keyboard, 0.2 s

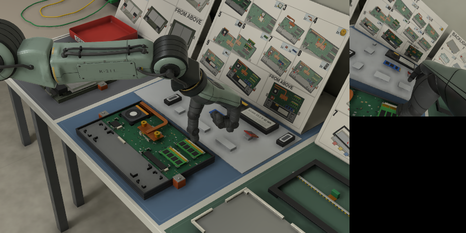R 70 738 972, -4 100 -2, 90 4 44, 49, tips 19 9 149, 19 103 150, 8 52 90, -13 48 79. Base. Camera 790, -2 58 81, 100 3 0

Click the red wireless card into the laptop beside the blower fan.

> d23 f1 w12 e3
